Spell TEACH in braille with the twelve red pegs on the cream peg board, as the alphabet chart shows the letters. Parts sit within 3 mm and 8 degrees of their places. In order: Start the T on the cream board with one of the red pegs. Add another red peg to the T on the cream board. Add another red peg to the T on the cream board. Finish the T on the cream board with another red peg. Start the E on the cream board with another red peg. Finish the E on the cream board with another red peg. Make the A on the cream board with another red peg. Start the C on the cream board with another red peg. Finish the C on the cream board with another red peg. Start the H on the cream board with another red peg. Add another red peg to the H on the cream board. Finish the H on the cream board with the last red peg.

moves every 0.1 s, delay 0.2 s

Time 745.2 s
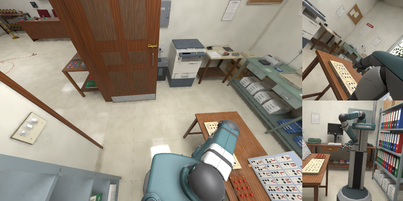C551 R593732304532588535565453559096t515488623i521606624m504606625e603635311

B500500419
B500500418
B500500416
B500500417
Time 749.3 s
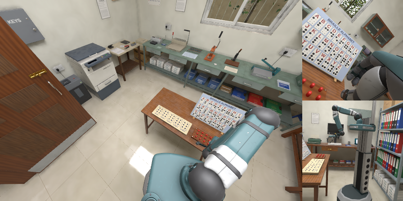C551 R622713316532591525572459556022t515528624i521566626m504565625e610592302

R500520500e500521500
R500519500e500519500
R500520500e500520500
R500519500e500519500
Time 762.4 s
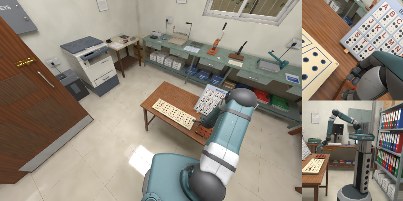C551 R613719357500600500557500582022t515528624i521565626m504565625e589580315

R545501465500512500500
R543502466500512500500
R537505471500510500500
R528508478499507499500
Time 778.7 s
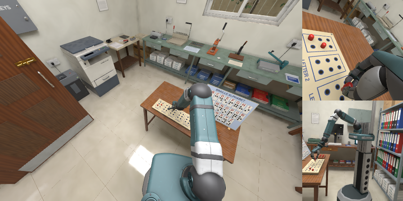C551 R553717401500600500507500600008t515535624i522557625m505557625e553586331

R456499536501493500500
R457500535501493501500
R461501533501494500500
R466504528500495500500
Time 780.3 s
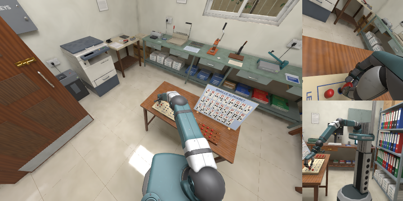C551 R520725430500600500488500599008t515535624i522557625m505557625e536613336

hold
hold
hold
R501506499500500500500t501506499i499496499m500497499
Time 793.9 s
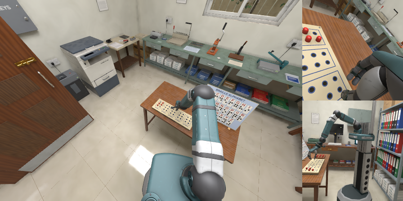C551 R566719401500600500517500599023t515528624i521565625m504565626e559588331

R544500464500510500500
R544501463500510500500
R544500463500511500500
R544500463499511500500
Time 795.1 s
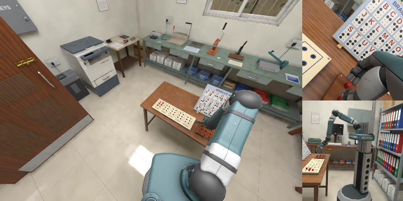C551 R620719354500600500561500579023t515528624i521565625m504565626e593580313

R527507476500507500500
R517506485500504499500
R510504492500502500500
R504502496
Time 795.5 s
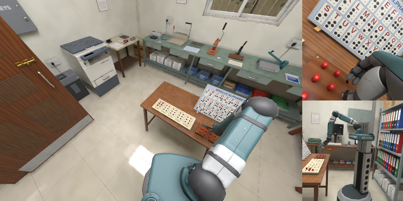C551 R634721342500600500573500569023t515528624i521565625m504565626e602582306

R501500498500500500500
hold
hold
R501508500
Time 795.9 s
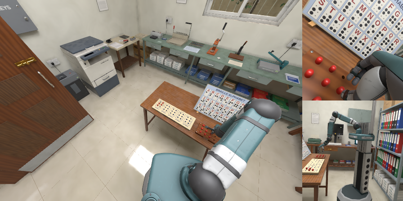C551 R636722340500600500574500567023t515528624i521565625m504565626e604583305

R501516500
R501519500
R500517500500500500500t500505500i500496500m500494499
R500512500
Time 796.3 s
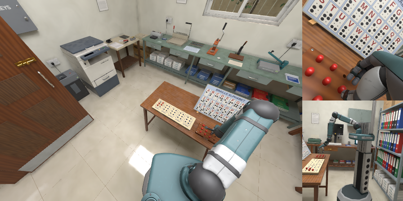C551 R637725340500600500574500567023t515528624i521565625m504565626e605586305

R500507500i500496500m500495500
R500503500t500504500i500496500m500496500
Ri500496500m500495500
Rt500504500i500495500m500495500
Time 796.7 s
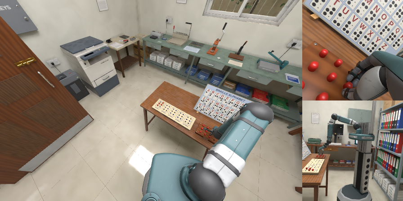C551 R637730340500600500574500567014t515532624i521562625m504560625e606591306

Rt501502499i500499499m501500499
Rt501508497i499496498m501499498
Rt501513496i499493497m501497498
R500494500t501513495i499492497m500495498
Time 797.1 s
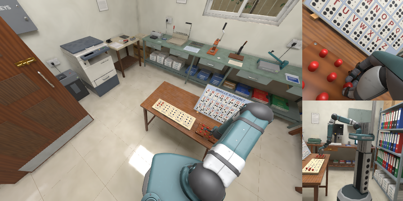C551 R637731340500600500574500567010t515534625i522559626m504557626e606591306

R500488500t501508498i500494498m500497499
R500483500
R499480500
R497478502
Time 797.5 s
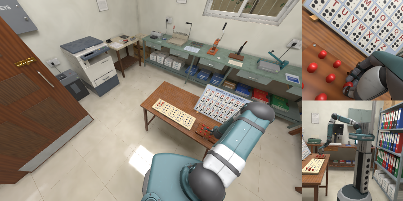C551 R637728340500600500574500567008t515535624i521559625m504558625e605589306

R493479505500498500500
R480485515500494500500
R467492526500490500500
R460497532500488500500
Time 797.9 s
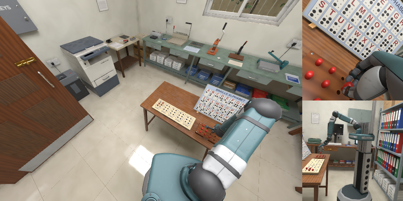C551 R635719341500600500573500568008t515535624i522559625m504558625e602581305

R457499534500488500500
R456500534500488501500m500497499
R456500534500488501500t501510497i499493498m500496499
R455500534500488500500t501511496i499492497m500496498
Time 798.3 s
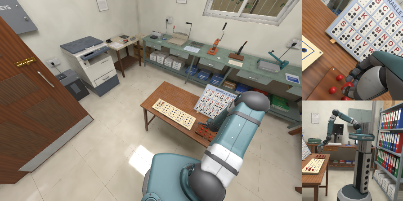C551 R620717353501600500561500579008t515535624i522559625m504558625e593579312

R455500534500488500500t501510497i499493498
R455500534500488500500t501511496i499492497
R455500534500488500500t501510497i499493498
R455500534500489500500t501511496
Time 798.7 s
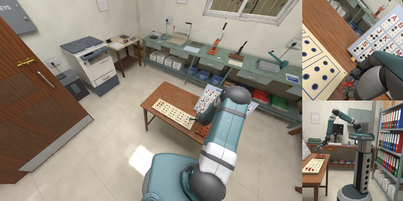C551 R602717367500600500546500589008t515535624i521559625m504557625e581579320

R455500534501489501500t501510497m500497499
R455500534501490501500t500508498i500494498
R455500534500490500500
R455500533500490500500t501510497i500493498
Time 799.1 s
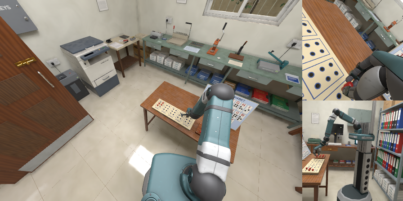C551 R584717381500600500530500595008t515535624i521559625m504557625e570581326

R455500533500490500500t501509497i500494498
R455500533500491500500t501510497i499493498
R456500532501491500500t501508497i499494498
R460501530501492500500t501510497i499493498
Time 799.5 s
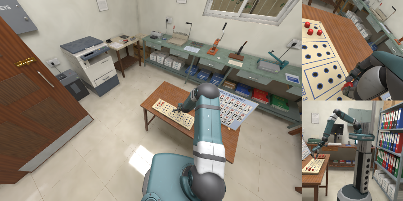C551 R565717395500600499516500599008t515535624i522559625m504557625e558585330

R465503526500494500500t501508498i500494498
R474505519500496501500t501510497i500493497
R483507512501497500500t501508498i500495498
R491507506i499495498
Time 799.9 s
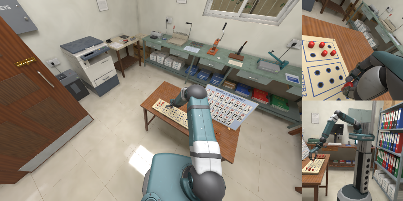C551 R549718408500600499504500600008t515535624i521559625m504557625e549590333

R497507501
R499504500
hold
hold
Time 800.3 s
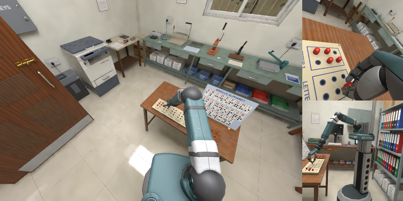C551 R544721412500600500501500600008t515535624i521559625m504557625e547595334

hold
R501507500
R501513500
R501515500
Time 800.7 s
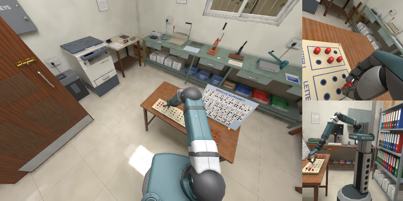C551 R544722412500600500501500600008t515535624i521559625m504557625e547595334

R500512500
R500507500
hold
hold
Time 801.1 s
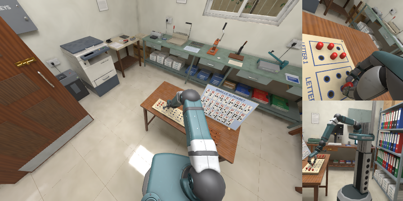C551 R544727412500600500501500600008t515535624i521559625m504557625e547600335

hold
R500505499t500504499i500497500m500499500
R500510499t501500500i500499500m500499500
R500508500t500498500i500502500m500502500
R500503500t500496500i500504500m500504500
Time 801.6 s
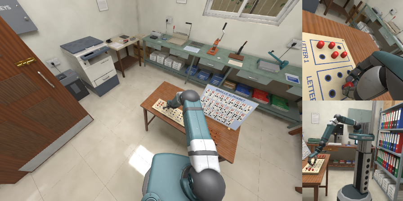C551 R544729412500600500501500600009t515535624i521559626m504558625e547601336

Ri500504500
R500500501i500502500m500504500
hold
R500498501t500499500
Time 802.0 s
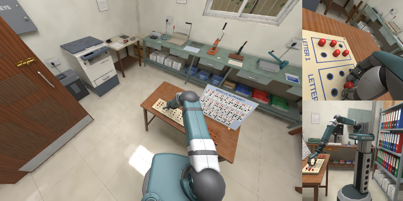C551 R544731412500600500501500600016t515531624i521563626m503561625e547603336

R500490500
R501481499
R504475497500501500500
R509474492499502500500t500498500i500502500m501502500
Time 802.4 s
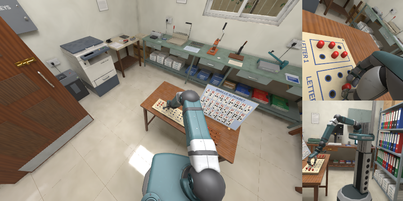C551 R544728412500600500501500600018t515530624i521563625m503563625e547602336

R522482480499504500500
R535492468500507500500i500502500
R541498463500508500500m500501500
R542499462500509500500
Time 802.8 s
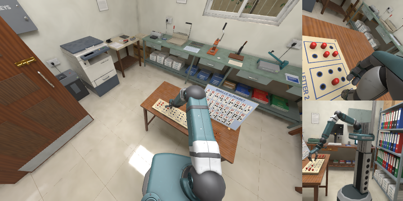C551 R551719406500600500506500600021t514529624i521565625m504565625e550591333

R542500462500509500500
R542500462499510500500
R543501462499510500500
R543500462500510500500
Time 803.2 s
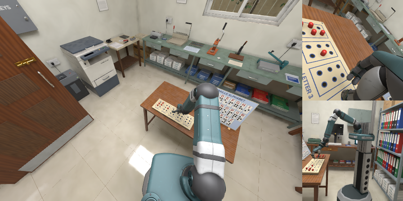C551 R568719390500600501519499598022t515528624i521565625m504566625e559584330

R543500461500511500500
R543500462500511500500
R543500462499511500500
R543500461499512500500
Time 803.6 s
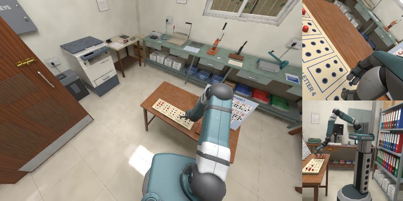C551 R585719373500600501535499594022t515528624i521565625m504566625e571581325

R543500461500513500500
R543500461500513500500
R544500461500513499500
R544500461500513499500
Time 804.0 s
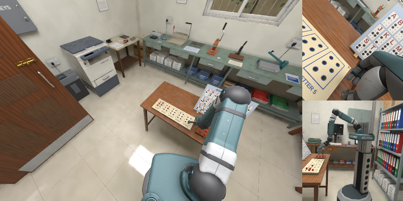C551 R603719357500600500551500586022t515528624i521565625m504566625e583579319

R543501461499513500500
R542502462499513500500
R535505468500511500500
R527507475500509500500
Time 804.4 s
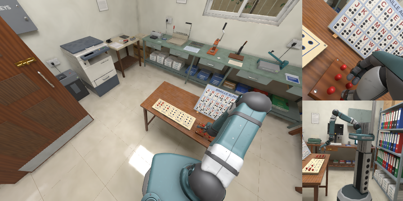C551 R620719341500600500567500574022t515528624i521565625m504566625e595579310

R517506483500505500500
R509504491500502499500
R505501496
R502500498500500500500
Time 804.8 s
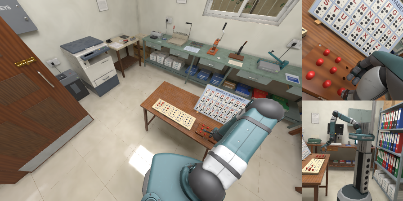C551 R630721332500600500575500566022t515528624i521565625m504566625e603581304

hold
R500500500
R500501500500500500500
R500508500
R500515501
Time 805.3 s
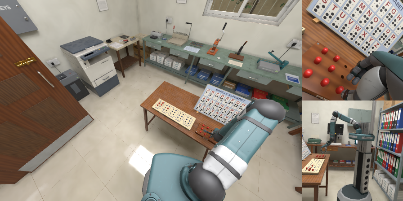C551 R631722331500600500575500566022t515528624i521565625m504566625e604581303

R500518501
R500517500t501505500i500495500m500495500
R500512500
R500507500i500495500m500495500
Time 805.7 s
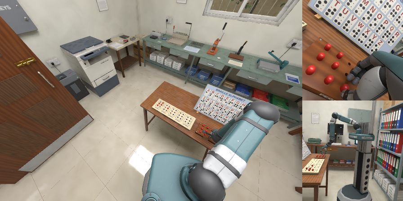C551 R631728332500600500575500566022t515529624i521565625m504566625e605586304

R500503500t500504500i500494500m500495500
Ri500495500m500495500
Rt500499500i500499500m500495500
Rt500503499i500497499m500499499
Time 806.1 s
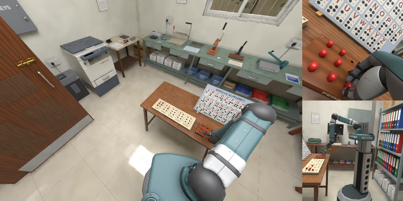C551 R631731332500600500575500566011t515534624i521559626m504559626e607590305

Rt501509497i499493497m500498498
Rt501514495i499490496m500497497
R500495500t501512496i499492497m500497498
R500488500t501511497
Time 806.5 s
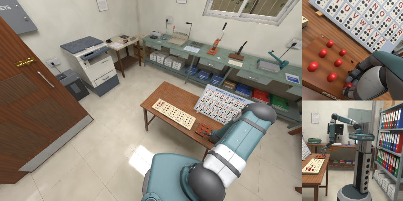C551 R631731332500600500575500566009t515534624i521558625m504558625e607590305

R500482500t501510497
R500480500
R498478502500499500500
R494479506500498500500
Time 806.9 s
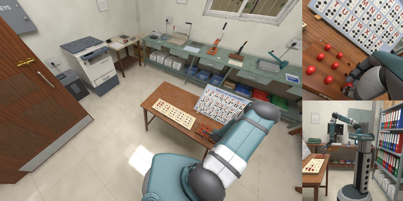C551 R631725332500600500575500566008t515535624i521558625m504558625e605586304

R483485518500494500500
R471492529500490500500
R465497536500488500500
R463500539500487501500
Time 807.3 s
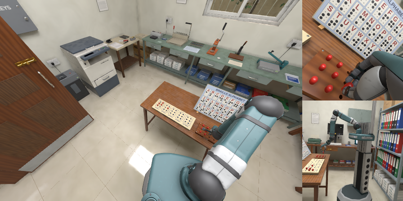C551 R626718337500600500571499571008t515535624i521558625m504558625e601578305

R462500539500487501500t501512496i500491497m500496499
R461500539500487500500i500490497
R460500540500488500500
R460500539500488501500t501512496
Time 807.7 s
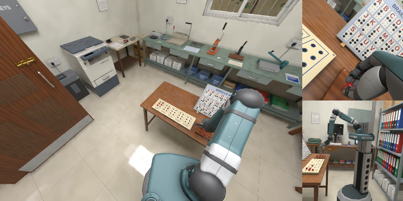C551 R611717353500600500556500583007t515535624i522557625m504558625e590578313

R461500539501489500500
R461500539501489500500
R461500539500489500500
R461500539500489500500
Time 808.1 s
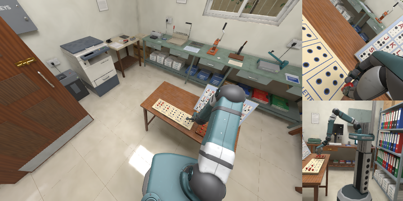C551 R595718369500600500541500591007t515535624i522556625m504558625e579579321

R461500539500490500500
R461499539500491501500
R461499539501491501500
R461500538501491500500
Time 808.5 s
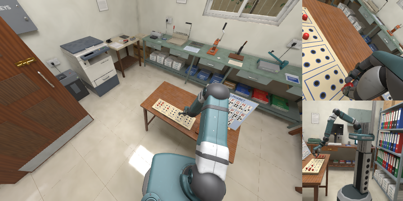C551 R579718386500600499526500597007t515536624i522556625m504558625e568582326

R461500538501491500500
R461500538500492500500
R461499538500493500500
R462500537500493500500
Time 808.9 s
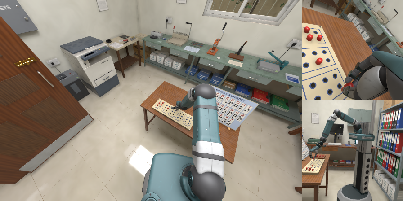C551 R563718402500600500513500599007t515536624i522556625m504558625e558587331

R465502534501494500500m501495498
R470503530501495500500
R478505522501496500500
R485506514
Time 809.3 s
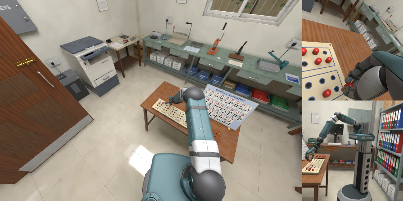C551 R548718417500600500503500600007t515536624i522556625m504558625e549595334

R493507506
R497507502
R499505500
R500501500500500500500
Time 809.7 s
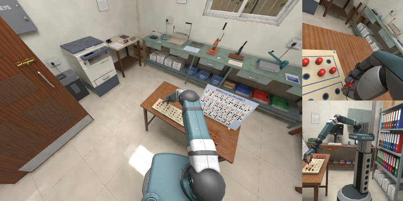C551 R543721423500600500501500600007t515535624i522556625m504558625e546601336

hold
hold
hold
R500507500
R500513500
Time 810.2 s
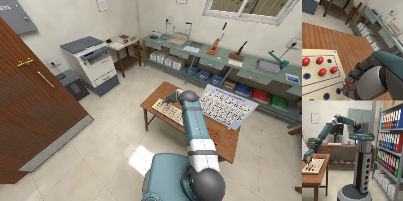C551 R542722423500600500500500600007t515535624i522556625m504558625e546602336

R500515500
R500512501
R500508500
hold
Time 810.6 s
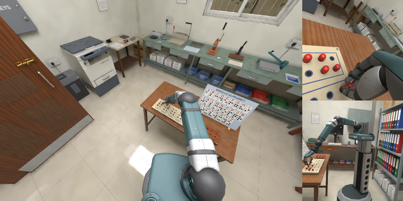C551 R542727423500600500500500600007t515535624i522556625m504558625e546606336

hold
Rt502512496m500495497
Rt502509497i499494497m500496498
R500505500t501503499i499498499m500499499
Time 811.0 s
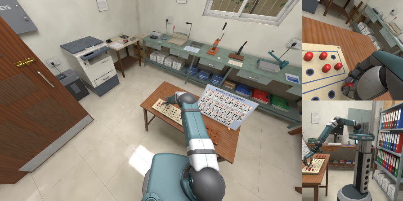C551 R542728423500600500500500600007t515535624i522556625m504558625e546608337

R500510499t500499500i500501500m500501500
R500508499t499497500i500503500m500504500
Rt499496500i500504500m500505500
R500500501i500503500
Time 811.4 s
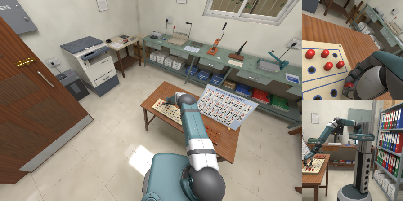C551 R542731423500600500500500600009t516534624i522558625m504559625e546610337

Rt500499500i500504500
hold
R500498501t500499500i499502500
R500490500
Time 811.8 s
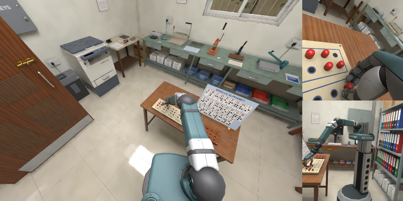C551 R542731423500600500500500600017t515531624i522562625m504563625e546611337

R501481500
R504475498
R509474493500501500500t500498500i500502500m500502500
R523482482500504500500
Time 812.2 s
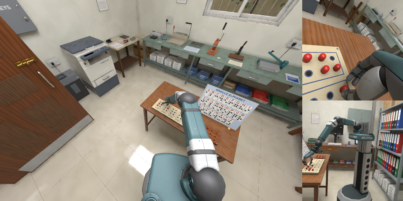C551 R543725423500600500501500600018t515530624i521563625m504563625e546607337

R537492473500507500500
R544498468499508500500
R544499467499508500500
R544500467500509500500t500500501
